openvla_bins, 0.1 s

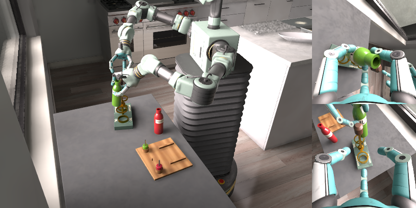R -188 -170 1445, -9 97 -25, -82 7 56, 74, tips 0 -45 147, 39 23 147, -39 23 146. L -192 -78 1313, -71 41 57, -62 -75 -23, 42, tips 0 26 144, 29 -13 146, -28 -12 146. Base. Camera 880, 0 -84 -55

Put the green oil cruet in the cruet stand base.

128 128 128 128 128 128 135 128 128 128 128 128 128 128 128 128 130 131 131 128 129 128 49 128 128 128 128 128 128 128 128 128 128 128 128
